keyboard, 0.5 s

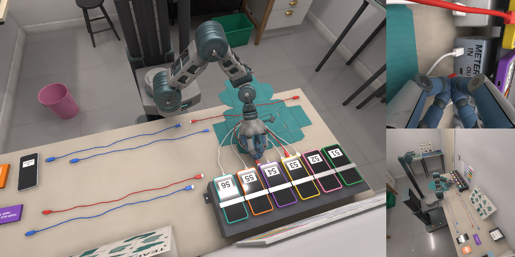R 287 804 341, 21 64 -74, -55 -54 -63, 0, tips 0 -9 158, 9 0 158, 0 9 159, -9 0 159. Base. Camera 1668, 2 86 50, 100 -2 0

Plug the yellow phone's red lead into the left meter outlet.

> d6 f2 s10
